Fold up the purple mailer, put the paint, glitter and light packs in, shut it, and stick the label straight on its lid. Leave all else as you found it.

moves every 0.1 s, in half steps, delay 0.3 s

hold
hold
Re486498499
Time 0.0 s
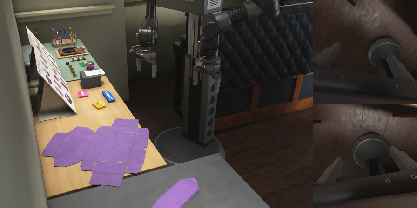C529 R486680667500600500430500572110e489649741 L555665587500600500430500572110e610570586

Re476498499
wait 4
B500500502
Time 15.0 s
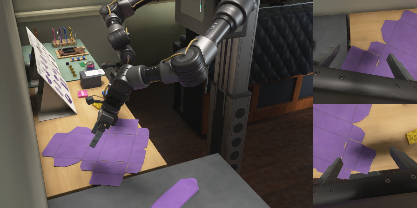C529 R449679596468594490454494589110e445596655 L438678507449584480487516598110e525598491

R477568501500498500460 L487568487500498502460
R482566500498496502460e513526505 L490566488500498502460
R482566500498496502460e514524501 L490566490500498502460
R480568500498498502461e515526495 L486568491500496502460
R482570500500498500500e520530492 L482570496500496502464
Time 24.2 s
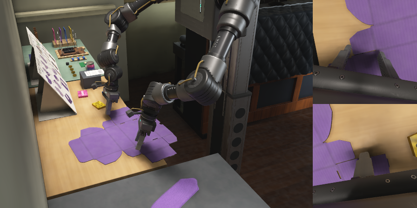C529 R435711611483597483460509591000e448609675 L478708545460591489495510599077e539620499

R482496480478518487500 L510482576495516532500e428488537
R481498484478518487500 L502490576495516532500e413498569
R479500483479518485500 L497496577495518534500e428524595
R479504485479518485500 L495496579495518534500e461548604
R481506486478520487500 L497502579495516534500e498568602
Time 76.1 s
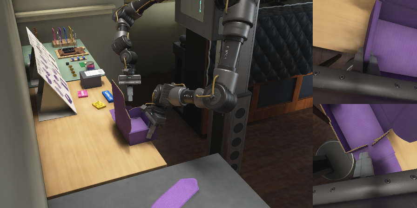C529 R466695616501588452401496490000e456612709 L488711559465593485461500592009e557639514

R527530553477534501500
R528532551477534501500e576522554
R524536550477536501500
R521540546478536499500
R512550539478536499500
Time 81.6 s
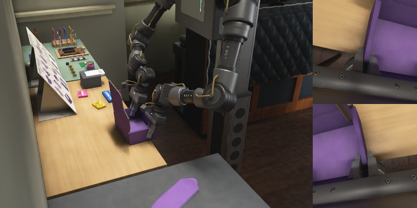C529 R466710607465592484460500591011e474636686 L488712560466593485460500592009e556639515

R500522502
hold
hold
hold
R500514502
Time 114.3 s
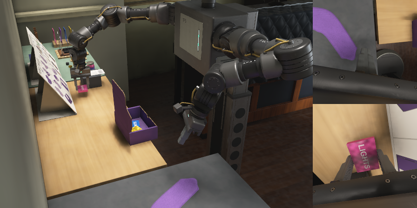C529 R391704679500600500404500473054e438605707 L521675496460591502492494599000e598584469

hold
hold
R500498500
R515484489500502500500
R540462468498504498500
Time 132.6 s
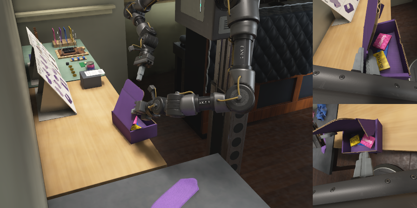C529 R478669625475569432439543567000e468609732 L474683567439547563577553535008e573636505

R517486395500498490500 L518528504484500537500
R517492395502498490500e410458333 L514524501485500530500
R516500399502498492500e420444325
R520514402502498492500e448454335 L503508497
R525528405502498490500e478478360
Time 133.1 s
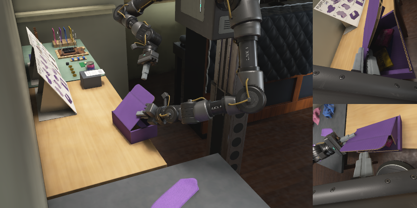C529 R485661603482571432442548566000e451608703 L479689569426533558555580525008e586640512

R526536408502498490500e501500382 L500504498498498500500
R528544412502498490500e516516399
R521536431e518518428 L500504498500500500495
R512520464501500496500
hold
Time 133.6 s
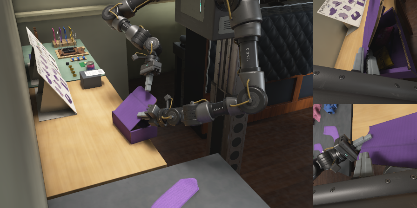C529 R490667580488573433444551566000e446604670 L479689569424532557553581524007e587640513

hold
hold
R500500500
hold
hold
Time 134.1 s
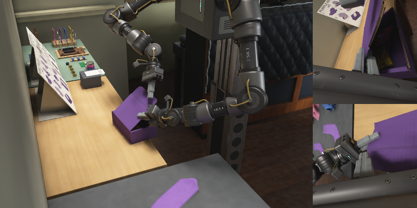C529 R492670575489574433445552566000e448605665 L479689569425532557553581525006e587640513

hold
hold
hold
R502500500
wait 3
R515520516500490500500
R528540531500480500500
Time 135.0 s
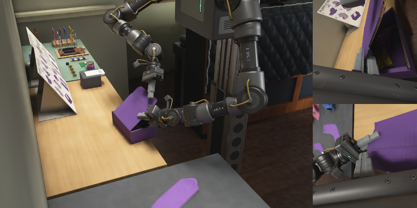C529 R492670575489574433445552566000e448606665 L479689569425532557553581525006e587640513

R532554532500482500500
R524556522e522538523
R514560511e525536509 L497496497500498500500
R503562505e521530505
R492558498e516522500
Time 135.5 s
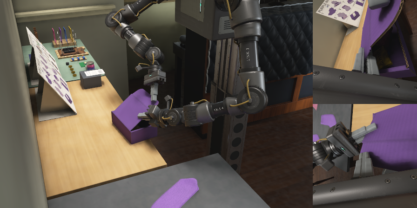C529 R497678579495573432439552560000e450612671 L480690569425533557554581523006e587640513

R485550495
R475542491
R474538488 L496492499
R479530491 L502498502501500504500
R489522495 L505504503498502510500
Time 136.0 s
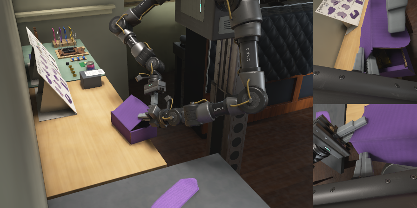C529 R495689579496573432439552559000e454616672 L480691569425534556553582523006e587641513

R498520500 L509510506492502519500
R503520503 L513514507489502524500
R509516506 L515520507486502528500
R508504510e502502500 L513524507486500528500
R503478523506504499500 L511520505490500518500
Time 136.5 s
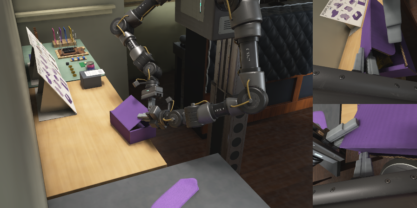C529 R493695578496573432439552560000e456618671 L480691569421527555543588519006e588642515

R493454539511504498500 L509516504
R472444551513504497500
R448450550515504495500e451432528
R428472529515506495500e456432507
R423496508515506495500e468444487
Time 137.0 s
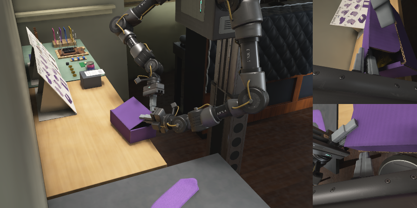C529 R493690585495577437441549564000e452614675 L481692570417518553530594514006e589643518

R446508496e483468486
R464506498e492484492
Re498498498
R485506501
hold
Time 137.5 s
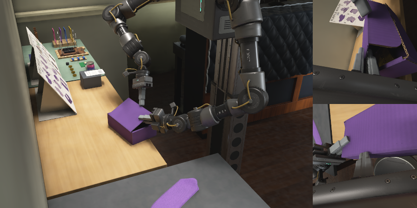C529 R481686588497583444444545569000e445603675 L480693569416519551531594515007e589643519

R500508498 L509510506498506498500
R526512493 L503508503505504495500
R547518482497496503500 L496504499510500494500
R560528468489482502500 L487502493512496492500
R560538458482472500500e530546486 L483500494511494494500
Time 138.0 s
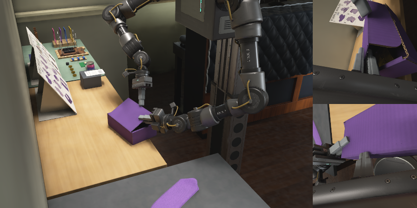C529 R481686588496583444444545570000e445603675 L480693569417519552531594516007e589643519

R546532457477472503500e526538493
R534520465481476504500 L498494502507498497500
R515506477 L498490502510498490500
R489500483 L498490500513498488500
R476510480 L498494500510500492500
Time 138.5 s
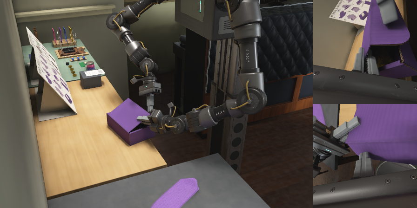C529 R493692581503576435433550555000e450612672 L478693568416519551535591523006e588644519

R476516480
hold
hold
hold
R493506494 L503500505501500504500
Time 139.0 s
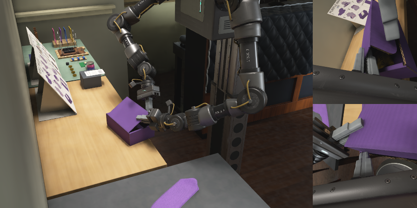C529 R491694576505574433431551551000e452613670 L477692567417522552541587527006e588643518

R490508492 L503504505499500506500
R489512494 L505508505495502511500
R495514497 L507510506493502515500
R500512500 L508516508490502518500
R503506503 L510516508488502518500
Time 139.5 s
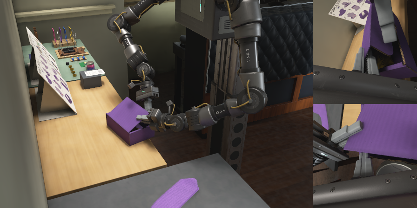C529 R490695576505574433431551551000e452613669 L478692568417521551538589526006e589643519

R503502503498500500500 L509514506493502513500
hold
hold
L505504503
hold
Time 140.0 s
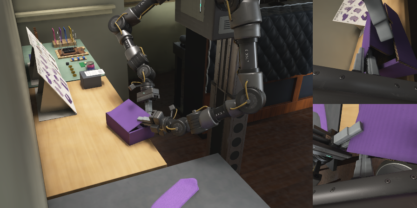C529 R491697576506574433431552550000e453614669 L478694568415514550527595519006e588645521

R499482512502504500500e489486504
R503454533508506500500e474466515
R489434551513508499500e461446526 L505504503500500500500
R461432555515508499500e454430531
R431456542515508499500e458430522
R412492518515508499500e471444502
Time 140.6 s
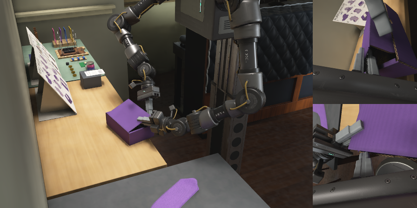C529 R491694579505575434432551553000e451612670 L478694569415514550527594519006e588645522

R424518502513506499500e486470489 L502502498502500500510
R459528499e498496491 L502498498
R491520502504500499500e505510497 L502494498
Re504508499 L502494500500500500500
L516494491
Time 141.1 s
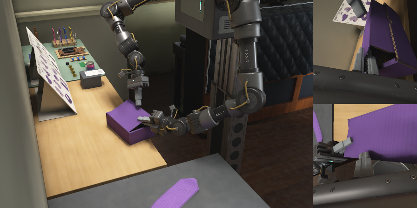C529 R476686587502582443436545562000e443599674 L479694569415514550527595518012e588645522

R502504502 L542492475
L571488456
L590484446
R503510503 L591472448
R507522504 L582452453
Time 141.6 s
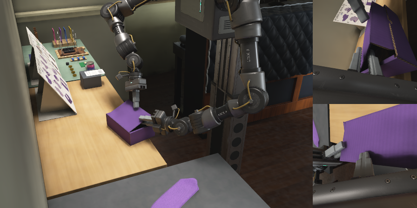C529 R475689587503583444436544563000e444600674 L484693566415515550527594518016e595642518

R509532506 L554448467
R509536506 L526468485
R507534506
R505530505e509516498
R503522503
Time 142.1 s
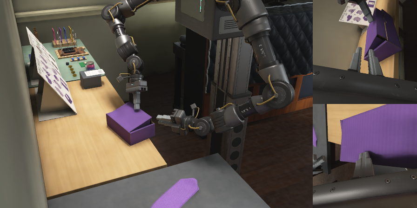C529 R476693587502583444436544563000e445604674 L502684555415515550527594519016e610631508

R502520502
R502514500
R500508500
L500500500
hold
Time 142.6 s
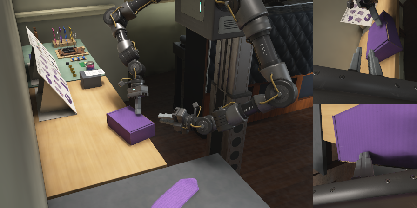C529 R477699588502583444436544563000e447607674 L502684555415514550527595519016e610631508

hold
hold
hold
L502500498
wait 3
R505472503
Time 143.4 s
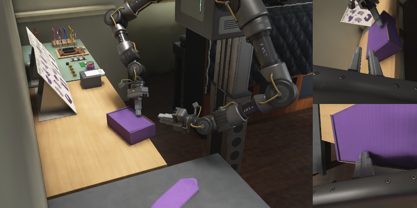C529 R477700588502583444436544563000e447607674 L503684555415514550527595519016e610631508

R512444509e481468510
R528426514e479464512
R547432519e486474507
R558436523e491480504
R556440523e492482500
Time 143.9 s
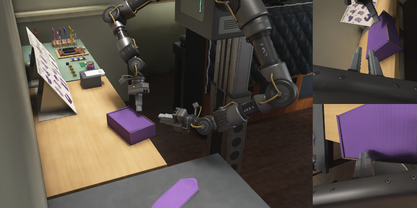C529 R479693589502583444436544563000e446604675 L503684555415514550527595519016e610631508

R538462514e495488497
R515484505e498496498
Re498498498
hold
hold
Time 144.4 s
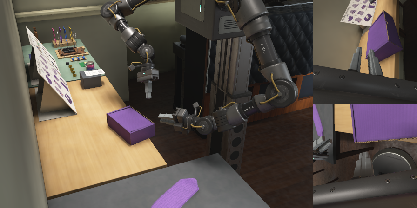C529 R490680594502583444436544563000e443599676 L503684555415514550527595519016e610631508

R502504500 L502504500
R502518500e500518500 L502518500e500518500
R500536500e500536500 L500536502e500536500
R500550500e500550500 L498548502e500550500
R498548500e500550500 L498548500e500548500
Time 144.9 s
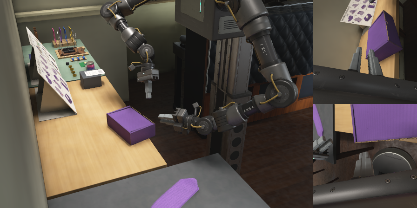C529 R490680594502583444436544563000e443599676 L503684555415514550527595519016e610631508

R500544500e500544500 L500542500e500544498
R500526500e498528500 L502526500e502530498
Re500512500
hold
hold
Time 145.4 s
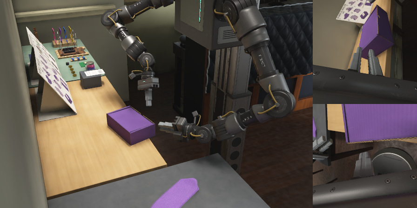C529 R490692594502583444436544563000e443611676 L503695555415514550527595519016e611643508

hold
hold
R479506538500498516532e500504539
R455508576499494531500e502504584
R435508598502492539500
R424506594503492542500
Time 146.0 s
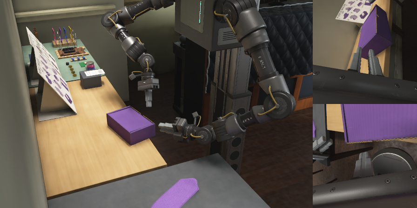C529 R490692594502583444436544563000e443611676 L503695555415514550527595519016e611643508

R420506587505492542500e535518629
R416504584507492541500
R418504582507494541500
R420506585507496543500
R425508588509496541500
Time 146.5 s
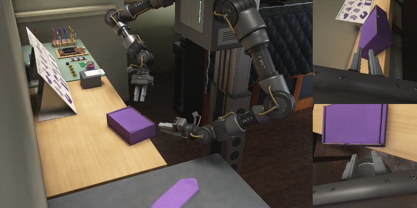C529 R473693616479581446421519559032e448613706 L503695555415514550527595519016e611643508

R429508591511496541500e546512570
R437510591511496541500e544514559
R445514592513496542500e546518551
R452514596514496540500e556522553
R457516601516496540500e560522554 L500500500
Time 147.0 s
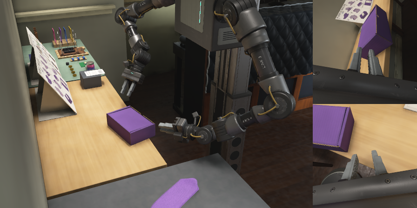C529 R456695635457575450418490556032e457615724 L503695555415514550527595519016e611643508

R465516605516496540500e556520545
R471516604516496540500e548518533
R477516604516496540500
R481518604518496539500e553520530
R483516605519496537500e559522531
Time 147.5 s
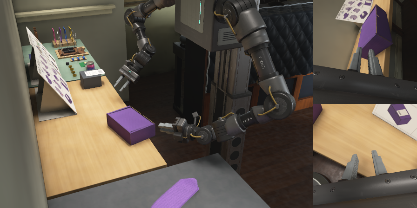C529 R444698659435563457425457550032e469619737 L503695555415514550527595519016e611643508

R485514605519496537500e565522533
R485512603519496537500e567522529
R486510601520496537500e569524523
R484508599520496537500e564526516
R481504594521496535500e558528509
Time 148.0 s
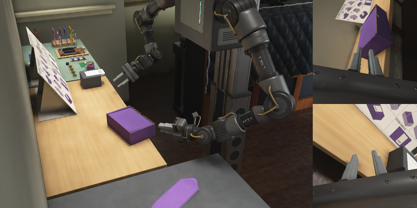C529 R439702687418543463444426537032e485623746 L503695555415514550527595519016e611643508

R476498589521496535500e551528501
R471494584523496536500e550530495
R465488574523494534500e543534489
R458484571523494534500e537536481
R448476560523494534500e526540473
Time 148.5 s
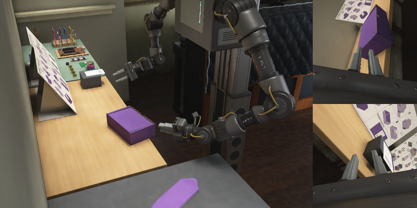C529 R435703708410525465466409522032e497628749 L503695555415514550527595519016e611643508

R444474551522494531500e516544463
R461480530516496520500e506528471
R483492513e503516486
R498500502
hold
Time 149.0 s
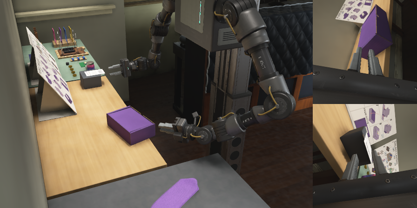C529 R424699724408506462493400502032e505637743 L503695555415514550527595519016e611643508

hold
R479502485
R459504473
R451504471
R462504479
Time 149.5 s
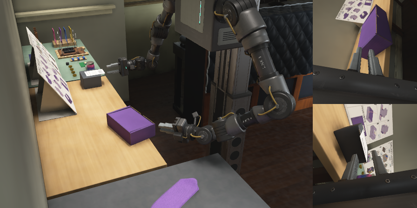C529 R422698726408504461497400499032e505639742 L503695555415514550527595519016e611643508

R478502489
R493500496
hold
R502500502500500500468
R500500500
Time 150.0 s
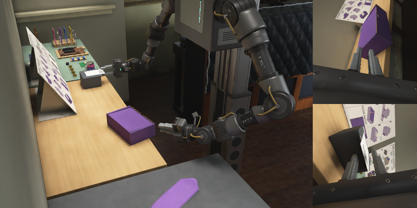C529 R413699721408504461497400499032e501641738 L503696555415514550527594519016e611643508

hold
hold
hold
hold
hold
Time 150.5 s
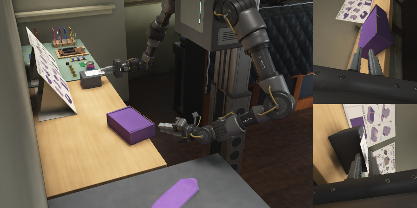C529 R413699721408504462497400499002e501641738 L503696555415514550527595519016e611643508

R500494500
R502484500
R504470501
R507460504
R515452505
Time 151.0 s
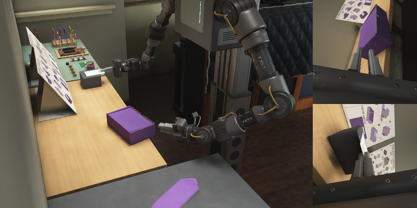C529 R413698721408504462497400499000e500640738 L503696555415514550527595519016e611643508

R517454508500500500500e508450549
R513468505e511468533
hold
hold
hold
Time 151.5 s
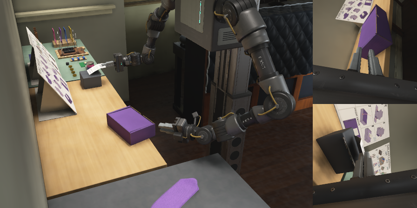C529 R415688722408504462496400499000e500629749 L503696555415514550527595519016e611643508

R514478464500496500500 L478490505505498487508
R530460429500492500500 L455478511508496471500
R541456405498490498500 L441472516510492463500
R545470399500490498500 L441474516509492461500
R548480394500490500500 L442478520509492461500
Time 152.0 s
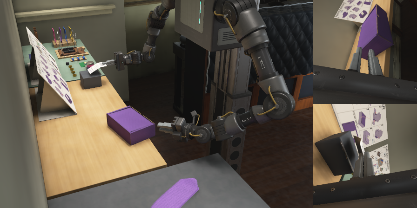C529 R417685718408504461496400499000e500626752 L500694556415518550531593521021e610643508

R548490394500492500500 L442478520507492461500
R548498394498492500500 L445484525505492460500
R546500395500492500500e499532475 L446486523503490460500
R548504392500492500500 L445488525501490459500
R546506393500492500500 L449492526499490459500
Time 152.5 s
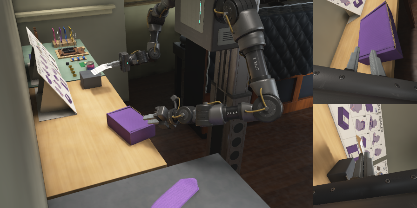C529 R428679694411505455495400498000e500622754 L486689560421541546557576530024e599645506

R546508393498492500500 L453494527498490461500
R546506395 L456494525498488461500
R548506394500494500500 L458496525496488460500
R547506396500494500500e510552447 L459496526496488460500
R546506395500494500500 L463496527496488462500
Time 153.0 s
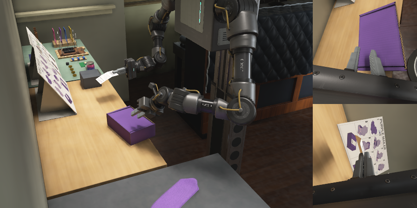C529 R440680668414505449495400499000e501632747 L474687567436565540576553537024e576648505

R544506393500494500500 L465496529496486462500
R544504393500494500500 L469496530494486462500e358454539
R544502393500494500500 L472496533494484460500e358440539
R544500393 L477492532493484459500e367428538
R544502393500496500500 L481490533494484462500e375416538
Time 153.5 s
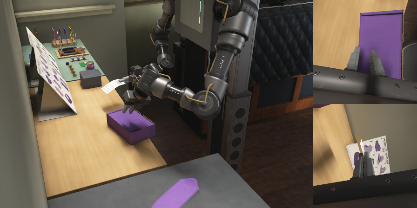C529 R451682642416505446495400498000e505646733 L464686573455583532585529545024e544644510

R544502393500496500500 L483488533492482463500e382402535
R544506393500496502500 L485488530493482466500e394400536
R546512395500496502500 L490488518495488476500e432430528
R546520395 L496494507e470468514
R547530400500496500500
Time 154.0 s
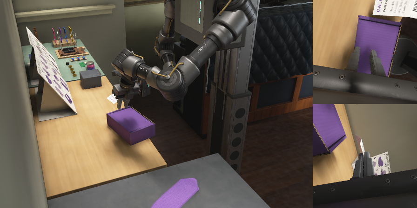C529 R462682616418505443496400498000e511657714 L459684581479595522583505556024e513627519

R546534404
R530526439
R512512474500500500500
hold
hold
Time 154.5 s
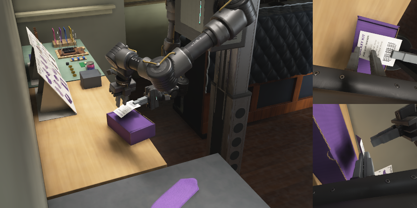C529 R473689590419503441497400498000e521665688 L458683582486597520581500558024e505618522

hold
hold
R501512496 L504520499500498500500e500500498
R499526496502498500500 L506540501498498498500e503500497
R499532496505498497500 L506552501e503500497
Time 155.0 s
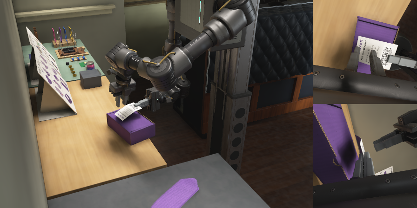C529 R473689591419503441497400498000e522665688 L458683583486597520581500558024e505618522

R498526500506500493500 L502550500e502500498
R500522500509500488500 L500548498e504508499
R500518500509500486500 L500544500e507516504
R498510498 L500536500e509518504
R497504497503500497500 L500530502e509514504
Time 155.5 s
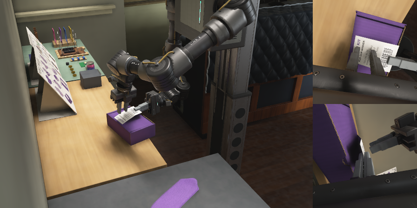C529 R473695590420507441494400496000e522665686 L459693583487597519581499559024e505618522

L502526500e507512504
L502522500
R498498498500500500500
hold
hold
